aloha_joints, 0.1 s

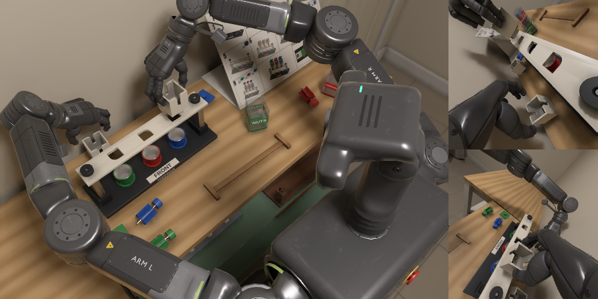R joints 113 13 -93 57 131 -75 -49, 556 24 222, -1 0 -100, -5 100 0, 48, tips 15 16 124, 24 78 125, 7 79 125, -10 43 56, -22 41 51. L joints 100 28 -91 40 127 -75 -89, 671 219 110, 26 -1 -97, 4 100 0, 68, tips 15 -5 124, 24 -88 125, 6 -88 125, -10 -40 66, -21 -39 59. Torso joints 229. Base. Camera -15 331 905, 43 -36 -83, -65 -76 -1
[1.745, 0.497, -1.585, 0.694, 2.209, -1.316, -1.561, 0.71, 0.015, -0.005, 0.124, 0.024, -0.088, 0.125, 0.006, -0.088, 0.125, -0.010, -0.040, 0.066, -0.021, -0.039, 0.059, 1.976, 0.224, -1.621, 0.989, 2.294, -1.317, -0.861, 0.50, 0.015, 0.016, 0.124, 0.024, 0.078, 0.125, 0.007, 0.079, 0.125, -0.010, 0.043, 0.056, -0.022, 0.041, 0.051, 0.229, 0.000, 0.000, 0.000]

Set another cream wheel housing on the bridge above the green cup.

[1.746, 0.504, -1.586, 0.707, 2.207, -1.308, -1.548, 0.71, 0.015, -0.005, 0.124, 0.024, -0.089, 0.125, 0.006, -0.088, 0.125, -0.010, -0.041, 0.066, -0.021, -0.039, 0.059, 1.952, 0.217, -1.623, 0.998, 2.273, -1.282, -0.858, 0.34, 0.018, 0.053, 0.113, 0.023, 0.059, 0.121, 0.006, 0.060, 0.120, -0.010, 0.043, 0.056, -0.021, 0.041, 0.051, 0.229, 0.000, 0.000, 0.000]
